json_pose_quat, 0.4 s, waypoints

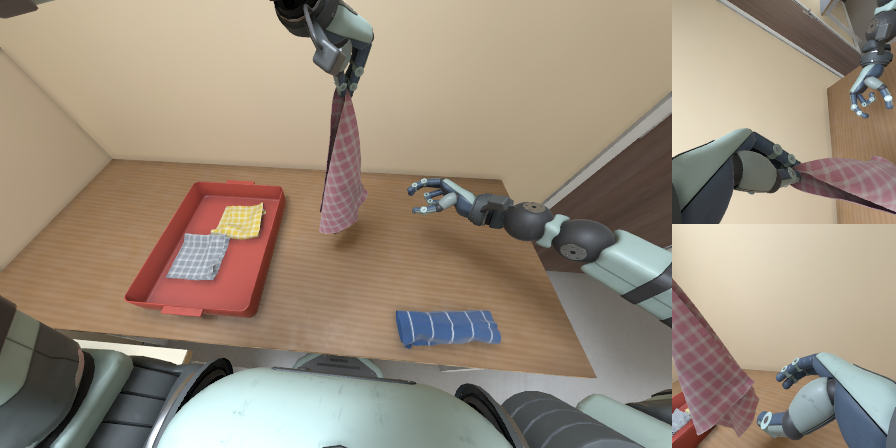R 473 -144 253, -6 91 -41, 99 9 5, 40, tips 13 13 104, 20 66 105, 5 66 105, -8 34 55. L 487 24 479, 28 9 -96, -70 69 -14, 0, tips 13 -34 105, 22 -40 105, 6 -39 106, -8 -36 47. Base. Head 5 55. Camera 125 5 638, 57 5 -82, 9 -100 0
{"right": {"position": [0.473, -0.144, 0.253], "rotation": [0.386, -0.557, -0.629, -0.381], "gripper": 0.040, "thumb": [0.013, 0.013, 0.104], "index": [0.020, 0.066, 0.105], "middle": [0.005, 0.066, 0.105], "ring": [-0.008, 0.034, 0.055]}, "left": {"position": [0.487, 0.024, 0.479], "rotation": [0.149, -0.390, 0.908, -0.016], "gripper": 0.000, "thumb": [0.013, -0.034, 0.105], "index": [0.022, -0.040, 0.105], "middle": [0.006, -0.039, 0.106], "ring": [-0.008, -0.036, 0.047]}, "base": [0.000, 0.000, 0.000], "head": [0.088, 0.961]}

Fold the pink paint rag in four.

{"right": {"position": [0.476, -0.138, 0.248], "rotation": [0.408, -0.576, -0.582, -0.404], "gripper": 0.041, "thumb": [0.013, 0.012, 0.104]}, "left": {"thumb": [0.015, -0.057, 0.095], "index": [0.017, -0.030, 0.100], "middle": [0.003, -0.029, 0.099]}}
